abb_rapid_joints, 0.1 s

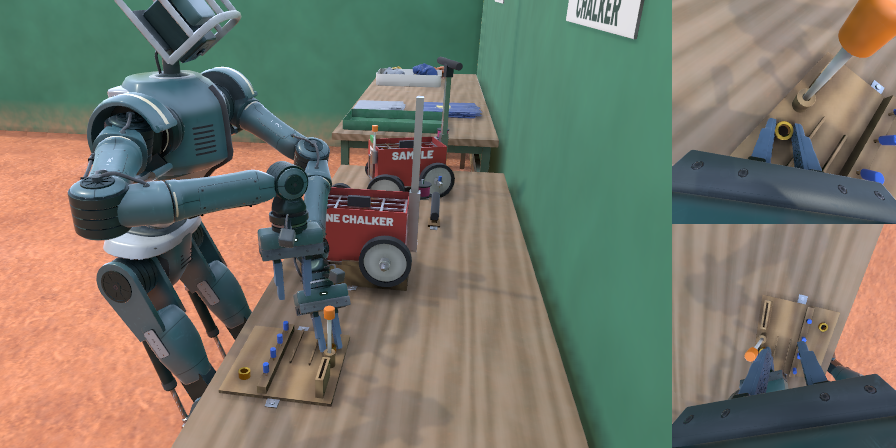R joints 77 68 -79 112 -100 91 104, 426 -330 942, 6 -6 -100, -87 -50 -2, 38. L joints 69 -15 -112 56 -123 34 38, 469 -231 764, 33 -49 -81, -83 -56 0, 23. Torso joints 399. Base. Camera 734 -1207 1459, -23 89 -38, 97 25 0
T_ROB_R: MoveAbsJ [77.0,67.9,-79.2,111.8,-99.9,90.6,103.5], vmax, fine, tool0;
T_ROB_R: g_MoveTo 37.8;
T_ROB_L: MoveAbsJ [68.7,-15.0,-112.3,56.4,-122.6,33.5,37.8], vmax, fine, tool0;
T_ROB_L: g_MoveTo 23.5;
Set_torso [398.8];
Set_base [0.0,0.0,0.0];

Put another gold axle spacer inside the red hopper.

T_ROB_R: MoveAbsJ [77.0,67.8,-79.2,111.7,-99.9,90.6,103.5], vmax, fine, tool0;
T_ROB_L: MoveAbsJ [68.6,-15.0,-112.4,56.1,-122.6,33.6,37.7], vmax, fine, tool0;
T_ROB_L: g_MoveTo 0.0;
